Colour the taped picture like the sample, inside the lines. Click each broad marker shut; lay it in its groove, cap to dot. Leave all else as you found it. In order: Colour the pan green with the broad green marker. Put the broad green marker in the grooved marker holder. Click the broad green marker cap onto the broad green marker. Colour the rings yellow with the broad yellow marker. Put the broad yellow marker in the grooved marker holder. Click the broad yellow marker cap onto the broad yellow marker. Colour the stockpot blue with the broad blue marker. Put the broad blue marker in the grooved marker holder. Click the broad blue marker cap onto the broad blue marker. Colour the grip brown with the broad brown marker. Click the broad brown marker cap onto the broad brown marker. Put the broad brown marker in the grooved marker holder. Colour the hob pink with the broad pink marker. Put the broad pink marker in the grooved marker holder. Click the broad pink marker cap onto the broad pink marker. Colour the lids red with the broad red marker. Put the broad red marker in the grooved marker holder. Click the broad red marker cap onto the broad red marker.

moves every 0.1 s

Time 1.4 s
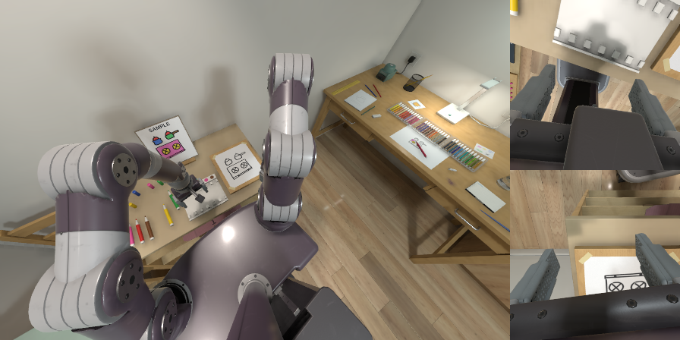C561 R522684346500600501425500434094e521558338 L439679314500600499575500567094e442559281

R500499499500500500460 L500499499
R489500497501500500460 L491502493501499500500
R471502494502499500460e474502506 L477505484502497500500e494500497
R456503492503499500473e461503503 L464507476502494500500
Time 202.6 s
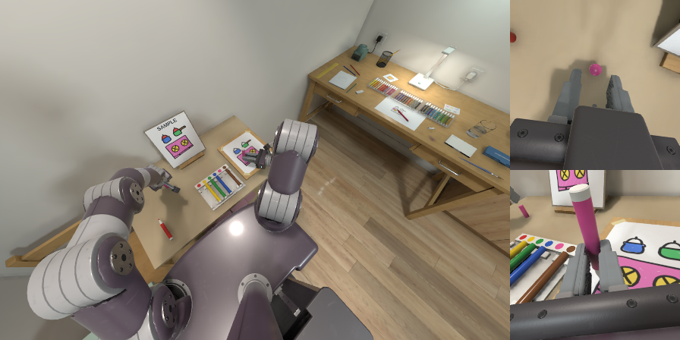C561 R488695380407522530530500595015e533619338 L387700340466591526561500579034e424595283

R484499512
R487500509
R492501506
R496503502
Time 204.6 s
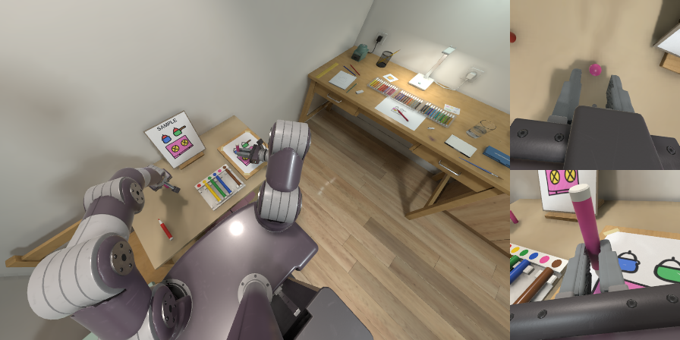C561 R480696389407522530531500595015e528622341 L387700340466591526561500579034e424595282

R498497499
R499501499
R500503499
R499502499
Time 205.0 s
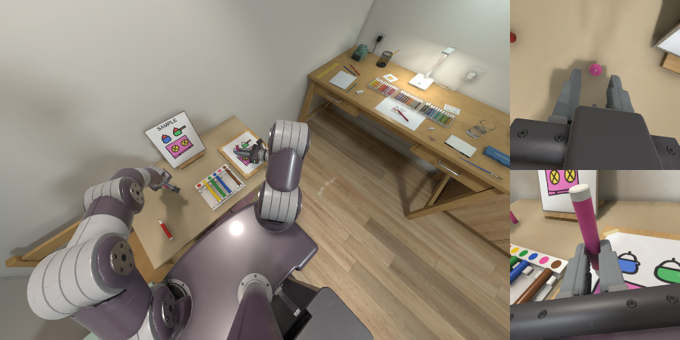C561 R479697389407522530531500595015e528622341 L387700340466591526561500579034e424595282

R497499498
R497495497
R498491498
R500492498
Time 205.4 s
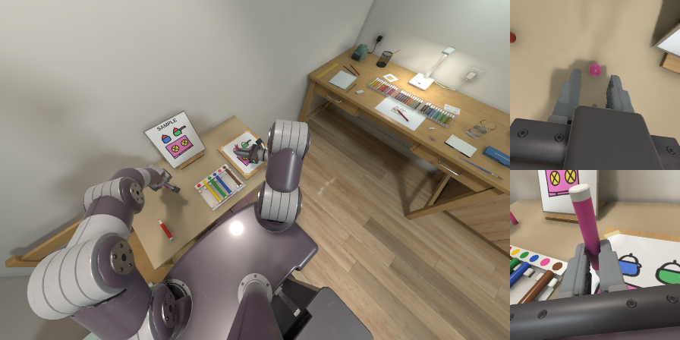C561 R478696389407522530531500595015e527620341 L387700340466591526561500579034e424595282

R500496498
hold
hold
R500491499
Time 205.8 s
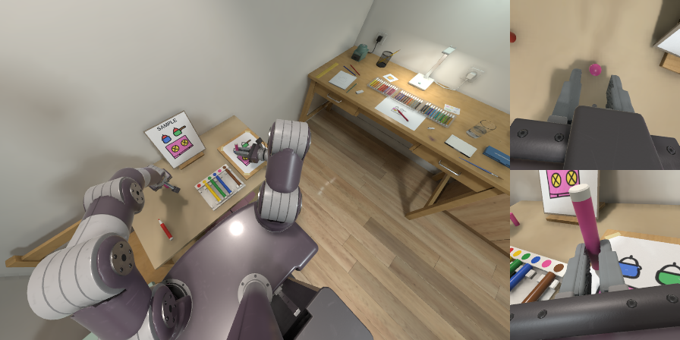C561 R478694388407522530531500595015e527620341 L387700340466591526561500579034e424595282

R500483499
R500479498
R500479498
R500486499
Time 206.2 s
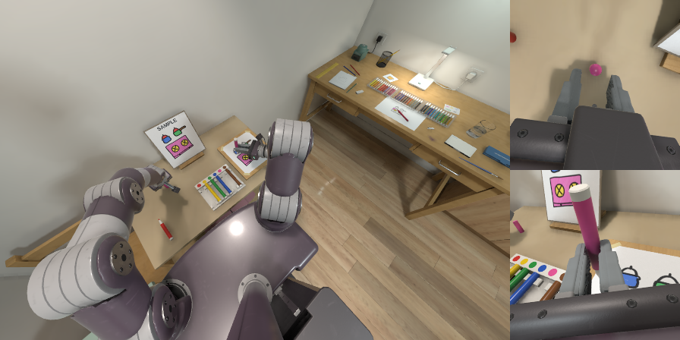C561 R478686389407522530531500595015e527613340 L387700340466591526561500579034e424595283

hold
hold
hold
L497510502
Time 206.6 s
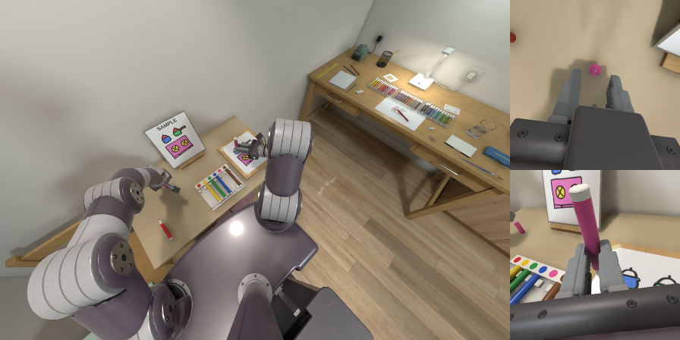C561 R478686389407522530531500595015e527612340 L387700340466591526561500579034e424595282

L494519505
L494522505
L494519504
L495515503501500500500
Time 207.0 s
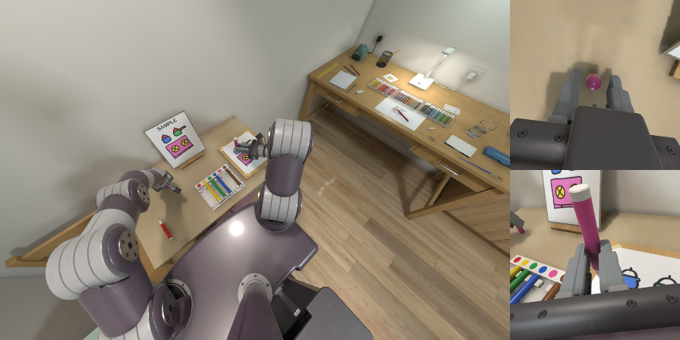C561 R478686389407522530531500595015e527612340 L385709343466591525561500579034e422603285

L496511503
L498507501
hold
hold
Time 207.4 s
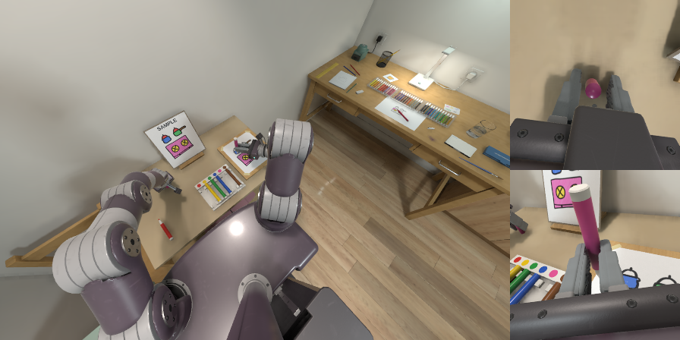C561 R478686389407522530531500595015e527612340 L384712343467591526561500579034e421607286

L500498499500500500466
hold
hold
hold
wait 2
